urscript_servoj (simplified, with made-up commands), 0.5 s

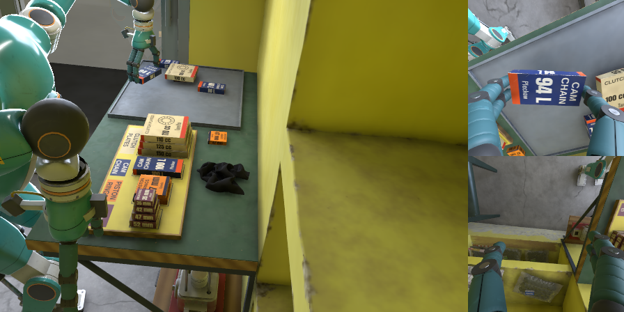R joints 130 127 -90 110 105 -102 -79, 340 -522 164, 0 -1 -100, 0 100 -1, 126, tips 0 -75 146, 12 74 147, -12 74 147. L joints 92 112 -59 131 -73 84 101, 366 354 91, 0 0 -100, 55 83 0, 104, tips 0 62 146, 12 -59 147, -12 -59 147. Torso joints 377. Base. Camera 480 -931 654, 14 81 -57, 99 -11 9
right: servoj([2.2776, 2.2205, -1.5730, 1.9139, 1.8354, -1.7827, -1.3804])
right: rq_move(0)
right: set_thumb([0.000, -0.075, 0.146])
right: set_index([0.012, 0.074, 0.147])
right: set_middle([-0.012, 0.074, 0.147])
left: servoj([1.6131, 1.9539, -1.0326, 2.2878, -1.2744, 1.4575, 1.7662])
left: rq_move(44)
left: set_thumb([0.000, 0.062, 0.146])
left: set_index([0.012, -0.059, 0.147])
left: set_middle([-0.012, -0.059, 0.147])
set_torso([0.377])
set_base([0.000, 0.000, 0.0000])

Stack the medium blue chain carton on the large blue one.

right: servoj([2.2759, 2.2203, -1.5769, 1.9139, 1.8350, -1.7787, -1.3815])
left: servoj([1.8106, 1.5115, -0.9993, 2.2965, -1.2854, 1.6430, 1.9313])
left: rq_move(73)
left: set_thumb([0.000, 0.043, 0.147])
left: set_index([0.012, -0.044, 0.148])
left: set_middle([-0.012, -0.043, 0.148])
set_torso([0.378])
